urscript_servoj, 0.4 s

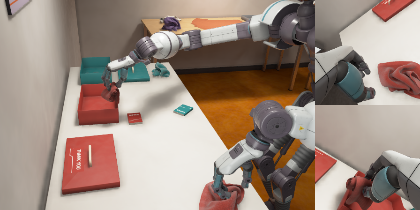R joints 89 45 -62 90 31 -65 54, 937 -284 194, 26 -4 -96, 95 -15 26, 9, tips 20 44 152, 30 74 154, 6 75 155. L joints 82 69 -55 97 73 -74 16, 720 468 163, -25 4 -97, -96 14 25, 41, tips 22 -27 153, 29 -89 155, 6 -89 154. Torso joints 463. Base. Camera 1170 1012 789, -30 -83 -47, -94 33 2
servoj([1.5553, 0.7806, -1.0799, 1.5668, 0.5371, -1.1276, 0.9489]) # right
rq_move(235) # right
set_thumb([0.020, 0.044, 0.152]) # right
set_index([0.030, 0.074, 0.154]) # right
set_middle([0.006, 0.075, 0.155]) # right
servoj([1.4303, 1.1990, -0.9549, 1.6897, 1.2751, -1.2865, 0.2854]) # left
rq_move(167) # left
set_thumb([0.022, -0.027, 0.153]) # left
set_index([0.029, -0.089, 0.155]) # left
set_middle([0.006, -0.089, 0.154]) # left
set_torso([0.463])
set_base([0.000, 0.000, 0.0000])

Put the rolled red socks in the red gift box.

servoj([1.5555, 0.7808, -1.0794, 1.5676, 0.5373, -1.1280, 0.9496]) # right
rq_move(254) # right
set_thumb([0.022, 0.056, 0.148]) # right
set_index([0.030, 0.065, 0.152]) # right
set_middle([0.006, 0.071, 0.153]) # right
servoj([1.4307, 1.1993, -0.9551, 1.6896, 1.2747, -1.2876, 0.2855]) # left
rq_move(168) # left
set_base([0.021, -0.010, 0.0001])
